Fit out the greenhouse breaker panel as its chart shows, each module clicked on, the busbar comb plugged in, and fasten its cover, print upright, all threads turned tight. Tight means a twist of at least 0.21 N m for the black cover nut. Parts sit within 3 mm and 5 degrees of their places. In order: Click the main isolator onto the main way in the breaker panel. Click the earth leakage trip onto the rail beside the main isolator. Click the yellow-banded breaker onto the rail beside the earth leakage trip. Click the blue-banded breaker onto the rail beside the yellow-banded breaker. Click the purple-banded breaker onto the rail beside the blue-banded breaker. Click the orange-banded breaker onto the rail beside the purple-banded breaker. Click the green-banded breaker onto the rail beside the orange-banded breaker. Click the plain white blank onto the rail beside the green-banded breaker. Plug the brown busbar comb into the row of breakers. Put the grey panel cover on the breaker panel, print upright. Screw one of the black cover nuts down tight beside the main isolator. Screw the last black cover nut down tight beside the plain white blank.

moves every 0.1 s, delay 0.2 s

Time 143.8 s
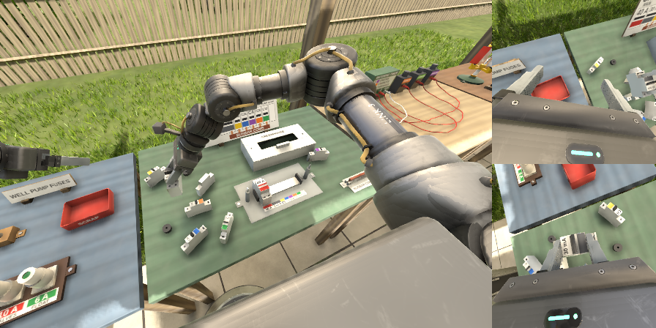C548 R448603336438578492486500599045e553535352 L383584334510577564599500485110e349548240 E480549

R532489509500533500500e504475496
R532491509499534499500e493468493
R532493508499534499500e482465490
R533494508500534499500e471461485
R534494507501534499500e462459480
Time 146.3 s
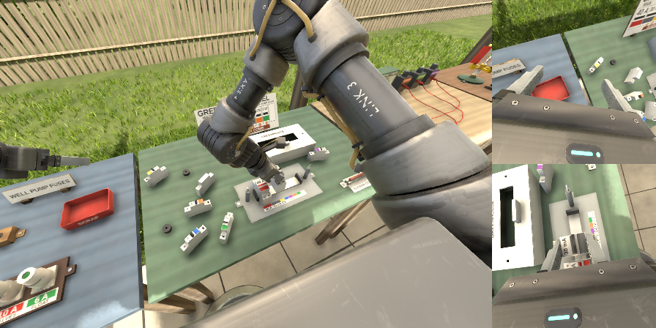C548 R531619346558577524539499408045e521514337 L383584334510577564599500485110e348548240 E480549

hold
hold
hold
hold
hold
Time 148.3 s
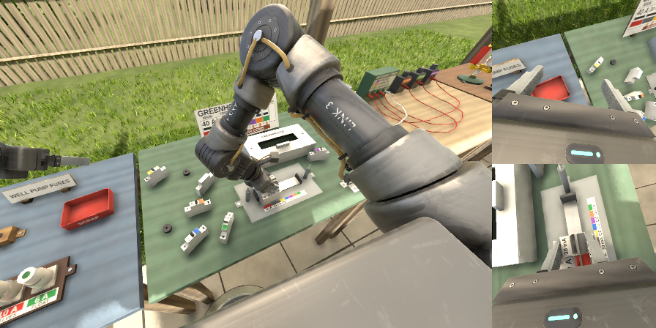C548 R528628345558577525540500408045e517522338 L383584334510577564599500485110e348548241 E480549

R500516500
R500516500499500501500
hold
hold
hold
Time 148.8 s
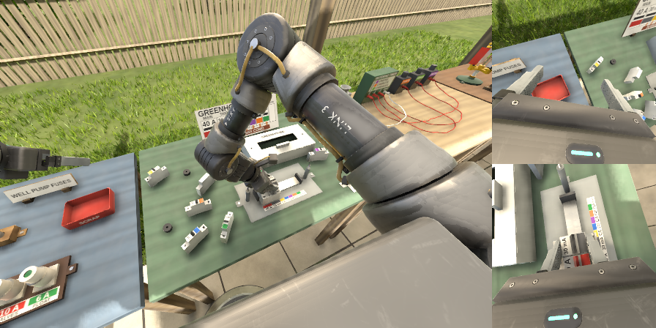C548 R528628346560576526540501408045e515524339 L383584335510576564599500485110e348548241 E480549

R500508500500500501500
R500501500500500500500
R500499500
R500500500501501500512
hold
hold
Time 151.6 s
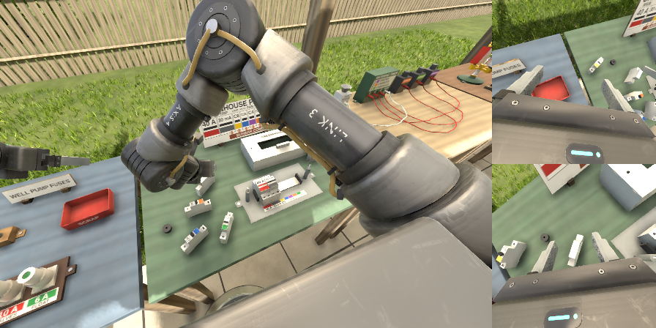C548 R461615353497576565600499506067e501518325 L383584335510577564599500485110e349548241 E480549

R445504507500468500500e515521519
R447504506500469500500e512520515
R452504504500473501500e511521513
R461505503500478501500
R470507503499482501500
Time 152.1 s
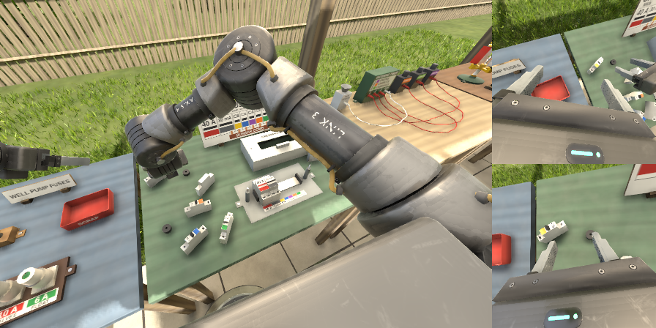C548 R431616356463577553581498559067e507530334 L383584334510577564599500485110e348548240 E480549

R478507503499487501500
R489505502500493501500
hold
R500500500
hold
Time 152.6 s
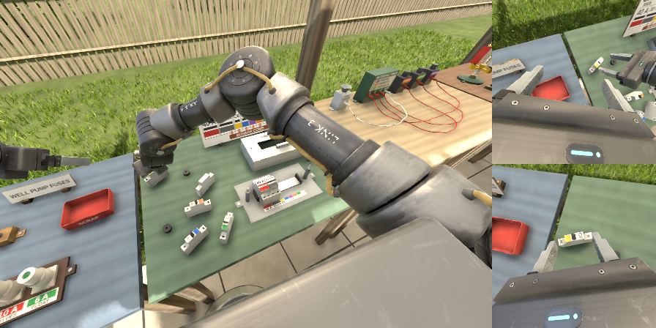C548 R419619357451577542564499576067e507534334 L383584334510577564599500485110e349548240 E480549

hold
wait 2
R497511502499500500490e500513501
R495522504e499527502
R494527504499500500500
R495523504
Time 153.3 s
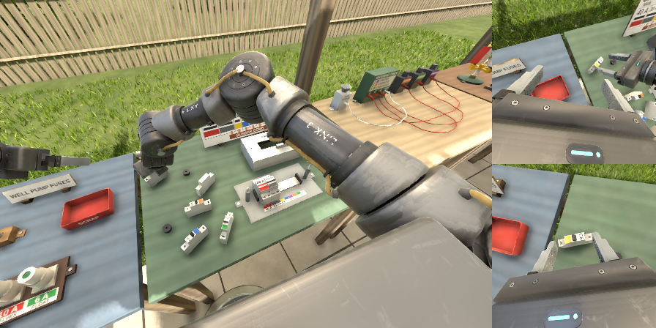C548 R418623358451577541564500576056e506540335 L383583335510577564599500485110e348548241 E480549

R497513502
hold
hold
R501500500500500500460
R500500501500500500460
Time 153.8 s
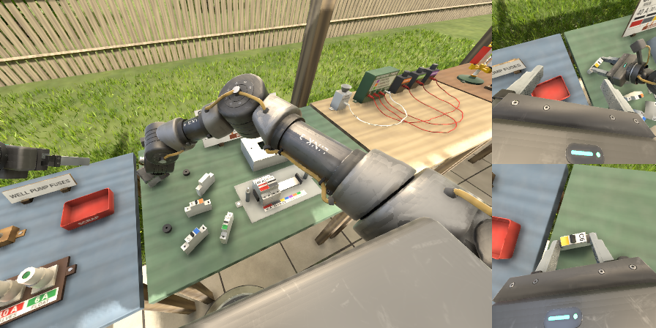C548 R416630359451577541564500577057e505545334 L383583335510577564599500485110e348548241 E480549

R500500500500500500460
R500499500500500500460
R500499500500500500490
R500499500500500500490
R500500500500500500490
hold
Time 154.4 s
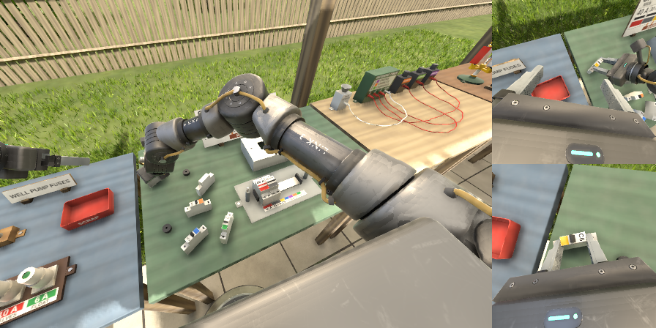C548 R416630359451577541564500577044e505545334 L383584334510577564599500485110e348548241 E480549

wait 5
R504486499
R509473499500498501500
R522467499500494501500
R536470498500490500500
R549473498500488500500
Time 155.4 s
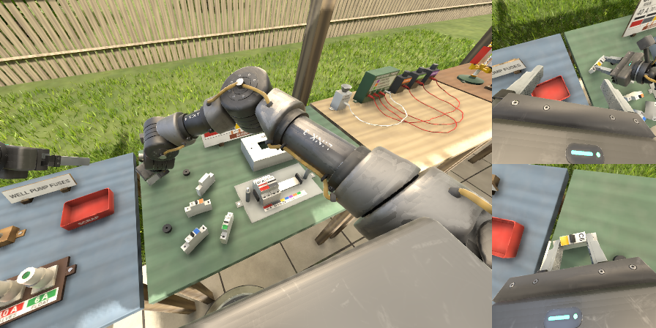C548 R419623359450577540563500578044e511538338 L384584334510577564599500485110e349548241 E480549

R557477497499485500500
R561480496499484500500e570475521
R562483496499484500500
R562486495500483499500
R563488495500483500500
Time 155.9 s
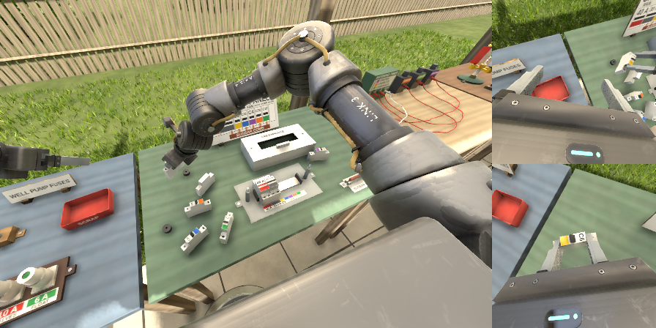C548 R446610357441576527542500591044e544524349 L383584334510577564599500485110e348548240 E480549

R564490496499483500500
R565491496499483500500e574496494
R565493495500483500500e570497488
R565494495500483500500e569503484
R565496494500483500500e568512480
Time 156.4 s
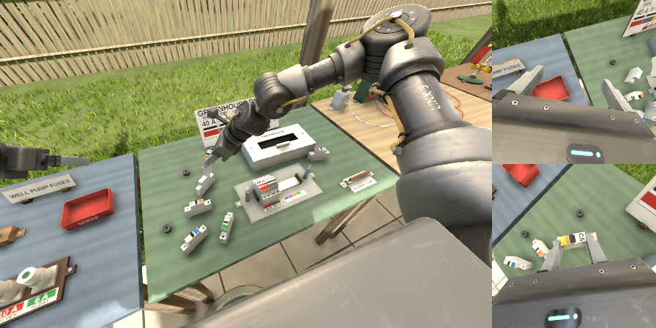C548 R479604354436577508513500599044e583522347 L383584334510577564599500485110e348548240 E480549

R565498495500482500500
R566501495499482500500
R565503495499483500500e549516474
R562508494500484499500e541518476
R558513494500485499500e532518479
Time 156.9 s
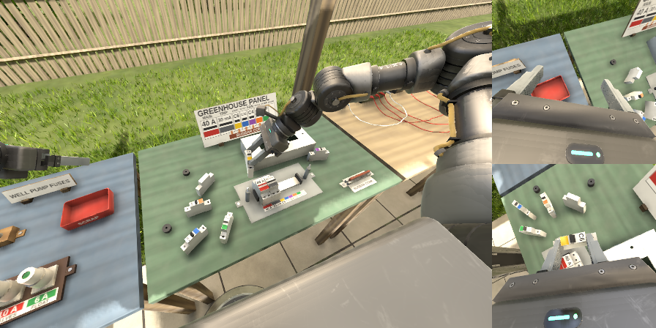C548 R514602352436576488482500598044e615528335 L383583334510577564599500485110e348548240 E480549

R545518496500487500500e520515486
R530523496499491500500
R513530497499495499500
R501535497
R495533498
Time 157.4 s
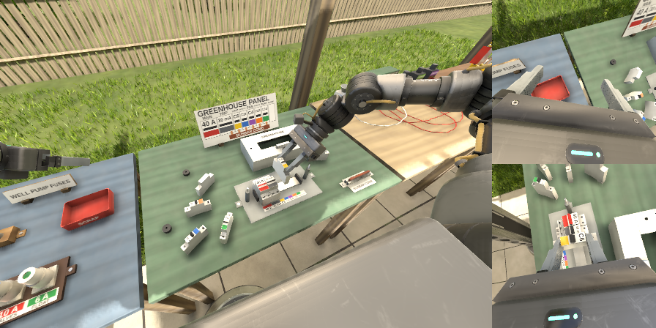C548 R537611349440576475461500592044e625536329 L383584334510577564599500485110e348548241 E480549

R496526498e496519505
R498514498e500513502
hold
R500499500
hold
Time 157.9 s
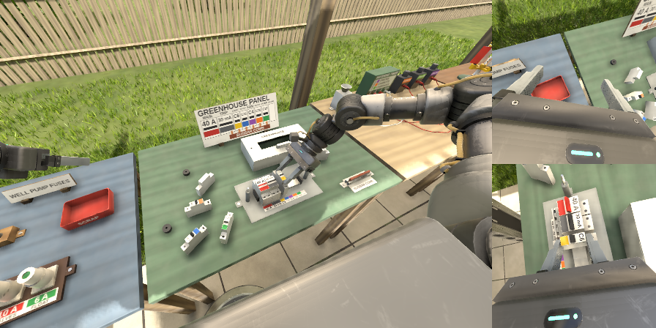C548 R535624348441577474460501592044e623542331 L383584334510577564599500485110e348548240 E480549

hold
hold
hold
hold
hold
R497501499501500501500
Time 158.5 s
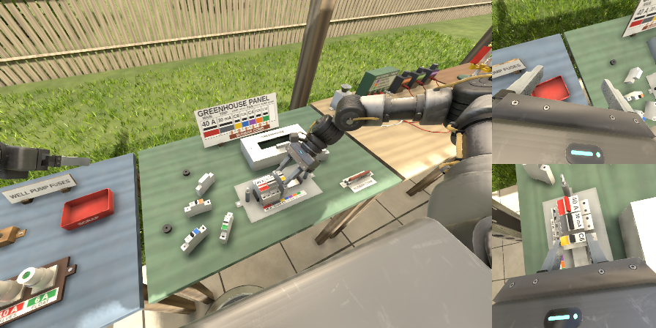C548 R535624348441577474460501592044e622542332 L383584334510577564599500485110e348548241 E480549

R495503498
R495505497
R496506498
R497506499
R499506500
R500508500
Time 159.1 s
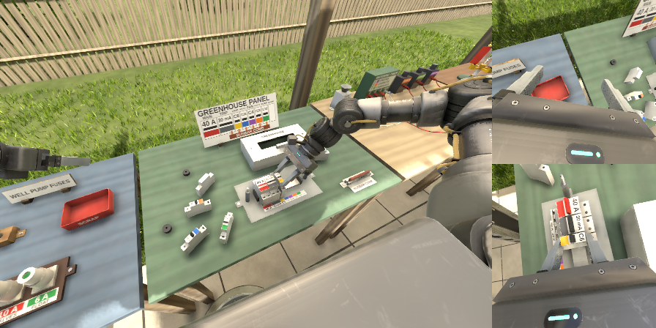C548 R533627347441576475460500592044e621544333 L383584334510577564599500485110e348548241 E480549

R501509500
R502512500
R502516501
R502516501
hold
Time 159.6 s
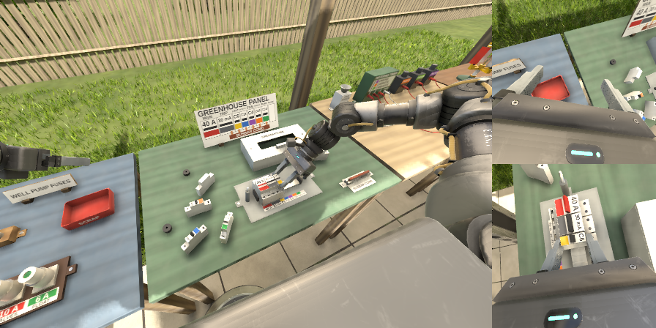C548 R533629348440576474460499592044e621545334 L383584335510576564599500485110e348548241 E480549

hold
hold
R501508500501500499500
R501501500501500500500
R501500500
R500500500500500500512
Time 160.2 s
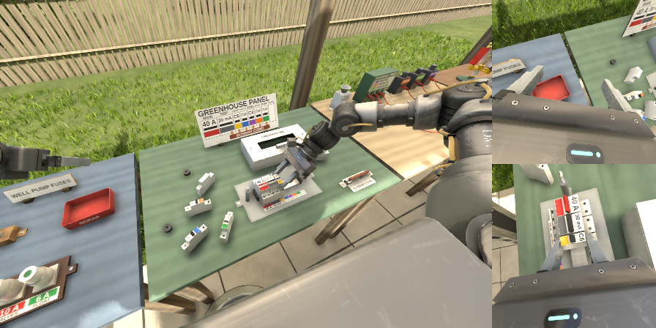C548 R533628348439575474460499592044e622545333 L383584335510576564599500485110e349548241 E480549

hold
hold
hold
hold
hold
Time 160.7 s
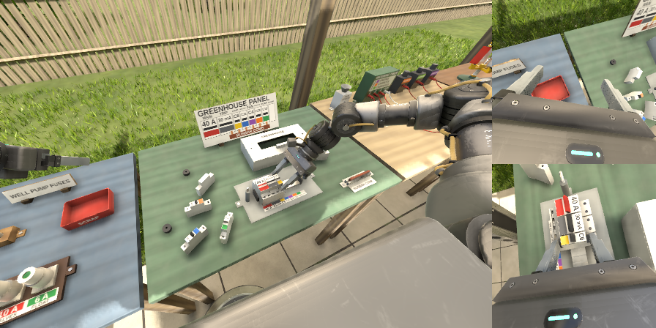C548 R533628347439575474460499592056e622545332 L383584335510577564599500485110e348548241 E480549

hold
R504489501
R507478503
R506470503
R504468501
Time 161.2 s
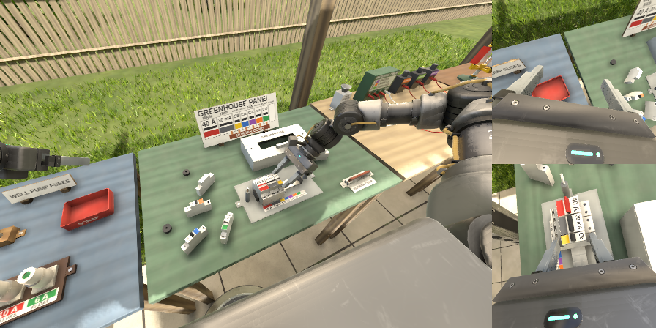C548 R534624348439575474460499592056e624543331 L383584334510577564599500485110e348548240 E480549

R501470499e506486494
R498474499e504487496
R498485499500500500500e502493498
Re499496500
hold
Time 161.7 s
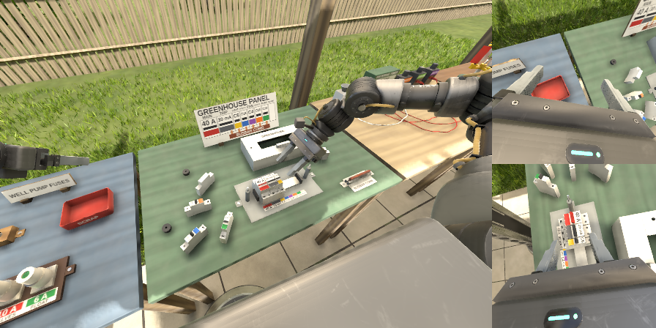C548 R535609348439575475460499592056e626537328 L383583334510577564599500485110e349547241 E480549

hold
hold
B500500506
B500500515
B500500528
R498499500 L498500499 B500500538
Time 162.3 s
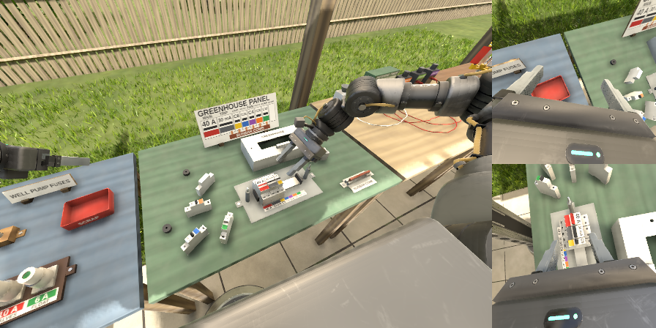C548 R535610348439575474460499592056e625537329 L383584334510577564599500485110e348548239 E480549

B500500548
B500500556
R499500500 L499500499 B500500564
B500500571
B500500576
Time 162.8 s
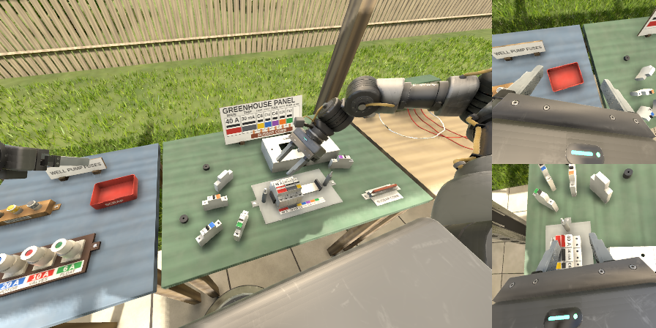C548 R535610348439575475460499592056e623537331 L383584334510577564599500485110e348548236 E480549

L499500499 B500500578
B500500580
R500500499 B500500580
B500500579
B500500575
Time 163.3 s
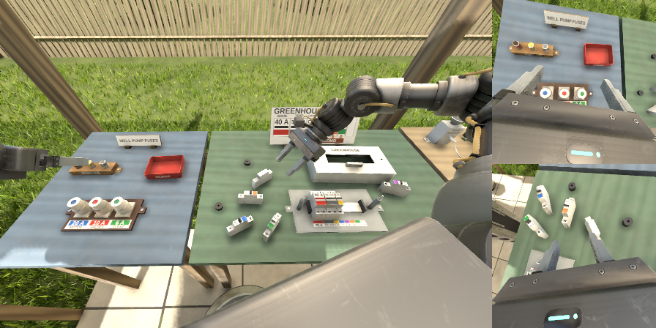C548 R534610348439575474460499592056e622537332 L383584334510577564599500485110e348548235 E480549

B500500571
B500500565
B500500557
B500500548
R502500500 L502500500 B500500539
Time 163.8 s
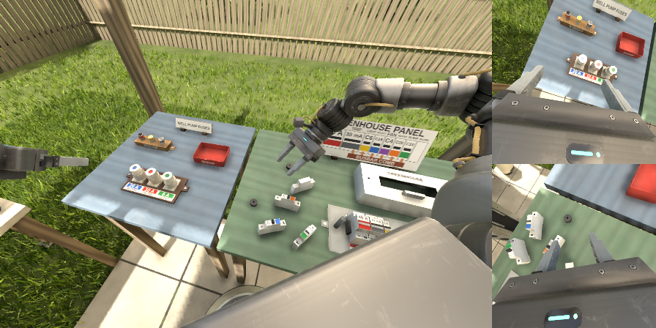C548 R534610348439575474460499592056e624537331 L383584334510577564599500485110e348548237 E480549

L502500501 B500500529
B500500517
R502500500 L502499501 B499500506
L502499501 B492500501
B481500499
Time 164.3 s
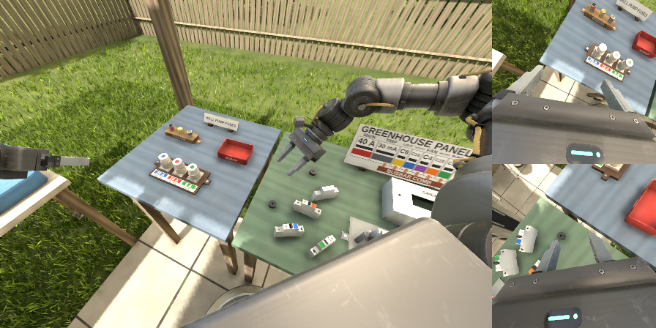C548 R535610348439575474460499592056e626537328 L383584334510577564599500485110e349548240 E480549

B468500500
B457500500
B448500500
B441500500
B437500500
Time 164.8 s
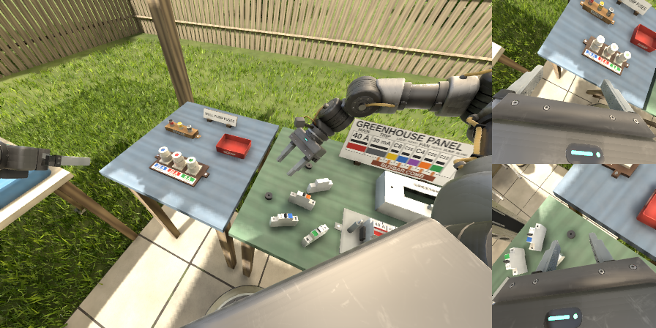C548 R535610348439575474460499592056e627537325 L384584334510577563599500485110e350548237 E480549

B436500500
B437500500
B441500500
B448500500
B457500500
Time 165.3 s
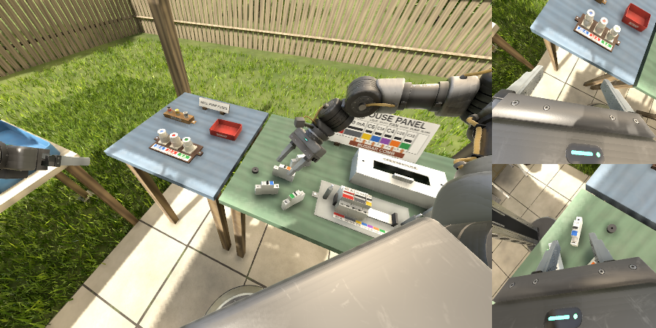C548 R535610348439575475460499592056e627537326 L383583335510576564599500485110e349548238 E480549

L499502503 B469500501
B481500500
B493500499
B499500492
B501500482
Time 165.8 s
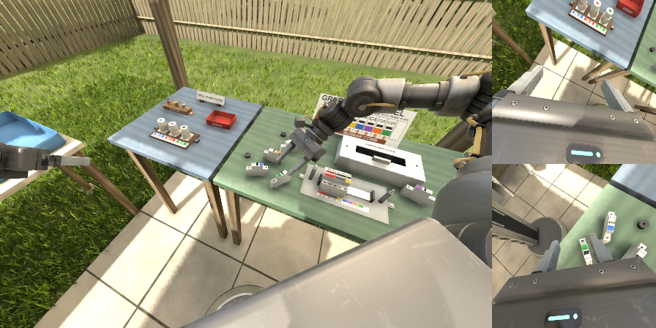C548 R535610348439575475460499592056e626537329 L383583335510576564599500485110e348548242 E480549

B501500469
L503498499 B500500458
R503499499 L503498500 B500500447
B500500439
B500500432
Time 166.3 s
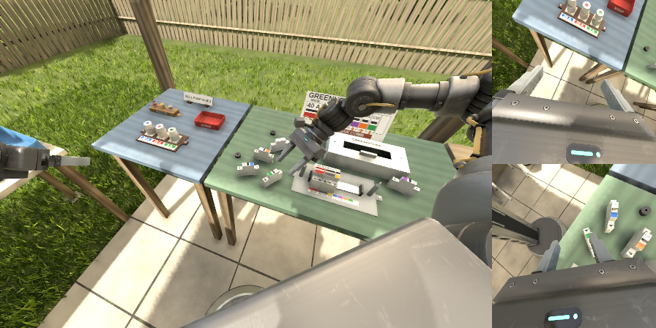C548 R535610348439575474460499592056e628537326 L384584335510577564599500485110e349548244 E480549

R500501500 L500501501 B500500427
R501500499 L501500500 B500500423
B500500421
B500500420
B500500423
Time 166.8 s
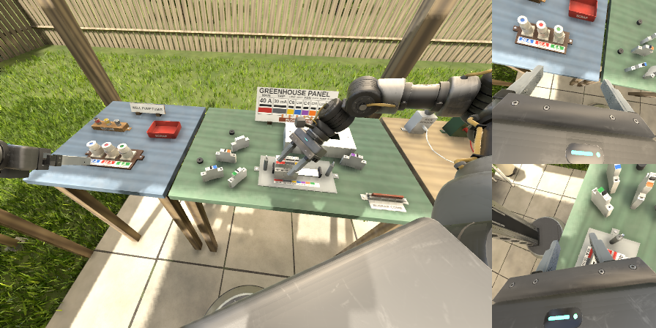C548 R535610347439575474460499592056e630537324 L384584335510577564599500485110e349548246 E480549

B500500425
B500500430
B500500438
B500500446
R499500500 B500500456
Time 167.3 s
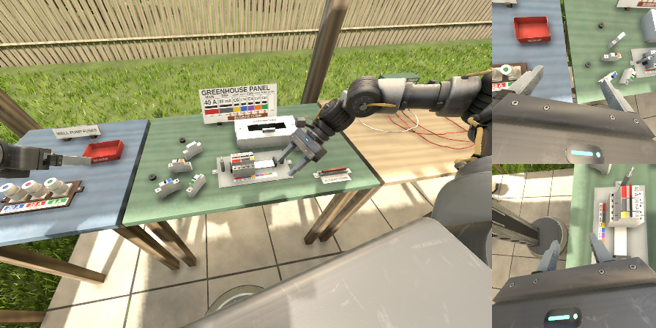C548 R535610347439575475460499592056e629537325 L384584335510577563599500485110e349548245 E480549

L499500499 B500500466
L498500499 B500500478
R498499500 L498500498 B500500490
L498500498
hold
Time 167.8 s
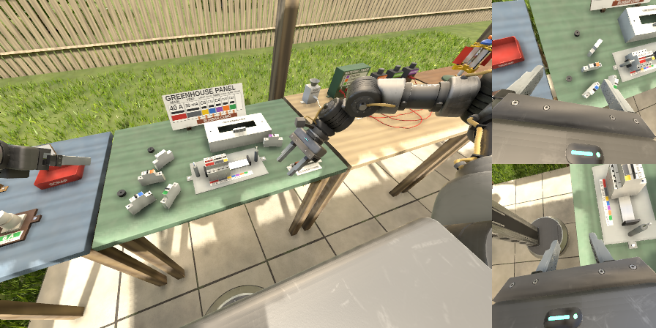C548 R535610348439575475460499592056e626537328 L384584335510577563599500485110e348548241 E480549

hold
hold
hold
R498501512500508500510 L507508499499493500460e501497506
R496501526500518500500 L515517498499485500460e504493515
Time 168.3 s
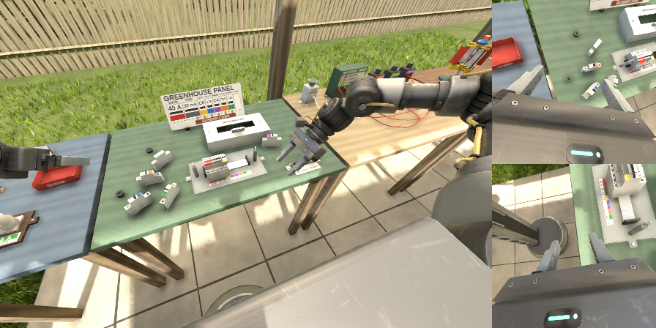C548 R535610348439575475460499592056e626537328 L383584335510577564599500485110e348548241 E480549

R494502541500526499500 L523525498499479500460e509487528
R493503551500530499500 L527529497498475500467e516481542
R493503554500532500500 L528532496498473500500e526475556
R494503553500533500500 L529532496499472500500e538465566
R496504550501533499500 L528533495499472499500e553459571
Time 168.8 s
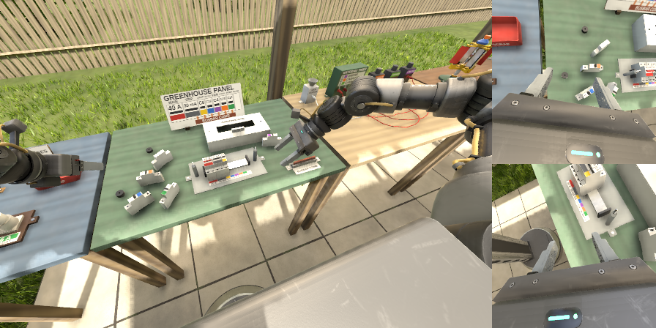C548 R532611366435576500499500600066e625539330 L393595333489578561598500518066e355540258 E480549

R497503548501535499500 L526532495498472499500e564461570
R499503542500535500500 L522530495498475500500e567473561
R500503536500536500500 L518527495499479500500e562486548
R501504529500536499500 L513523496499484499500e547493532
R502504522500535499500 L508519498499489499500e535496521
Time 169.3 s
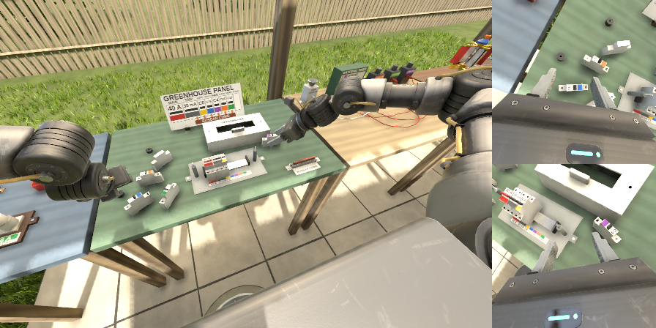C548 R531613391447576537557500582066e617540335 L407612331463579549580500561066e386525290 E480549

R504505517500534499500 L504513499499493499500e521500512
R505505513500533499500 Le507501504
R505505511500530499500 L501501499
R505506510500526499500
R504507510500521499500
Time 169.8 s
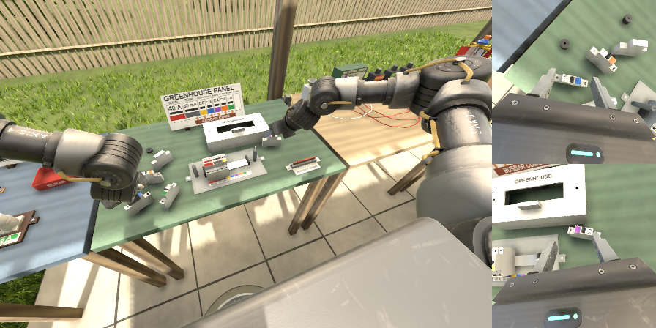C548 R533616401478577560594500534066e602538344 L410619330457580542570500572066e396524296 E480549

R502508509500516500500
R501506506500509500500
hold
hold
hold
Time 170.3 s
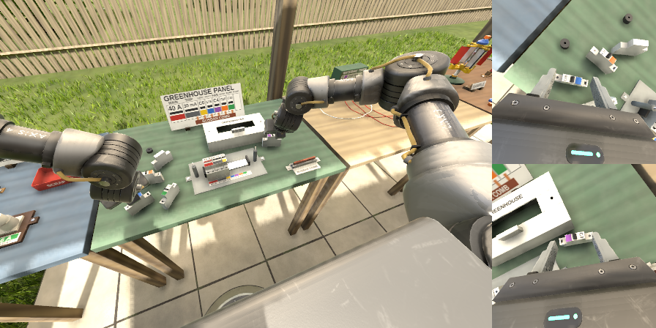C548 R535619406496577563600500505066e592539348 L410619330457580542570500572066e396524295 E480549

R500499500 L497512503500501500490e505502503
L494523506e506509505
L493526506
L495522505501500500500
L496513502
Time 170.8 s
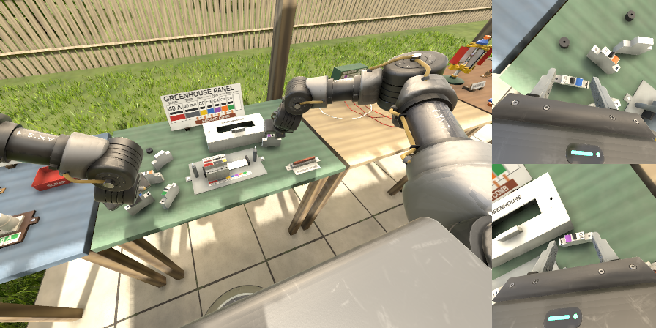C548 R535619406497577563600500505066e592539348 L409625332457580542570500571057e396527297 E480549

L499504500
L500500500500500500500
L501500500500500500460
L500500500500500500460
L500500500500500500460
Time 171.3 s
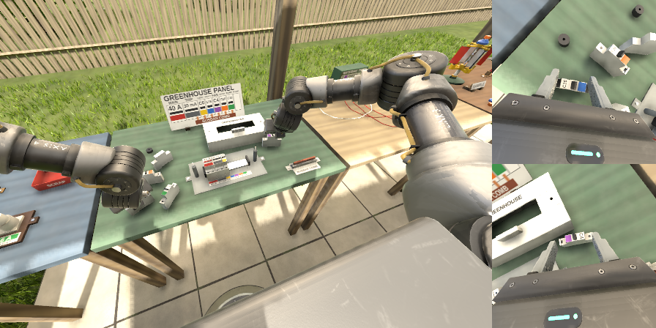C548 R535619406497577563600500505066e592539348 L408630333457580543570500571056e396531298 E480549

L500499500500500500460
L500499500500500500490
L500500500500500500490
L500500500500500500490
hold
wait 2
